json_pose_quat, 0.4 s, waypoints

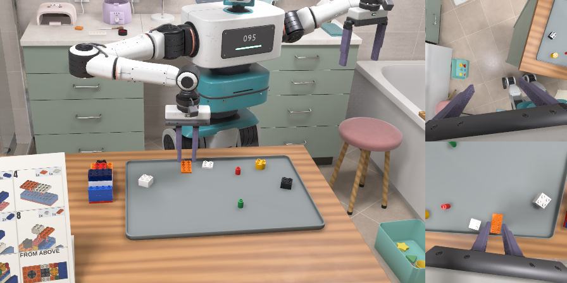R 306 -302 42, 0 0 -100, -44 -90 0, 33. L 364 288 297, 0 0 -100, 0 -100 0, 128. Base. Camera 1511 -936 838, -75 45 -48, 49 87 5
{"right": {"position": [0.306, -0.302, 0.042], "rotation": [0.002, -0.975, 0.224, 0.001], "gripper": 0.033}, "left": {"position": [0.364, 0.288, 0.297], "rotation": [0.000, 1.000, 0.000, 0.001], "gripper": 0.128}, "base": [0.000, 0.000, 0.000]}

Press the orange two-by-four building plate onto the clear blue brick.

{"right": {"position": [0.306, -0.302, 0.023], "rotation": [0.002, -0.975, 0.224, 0.000]}}
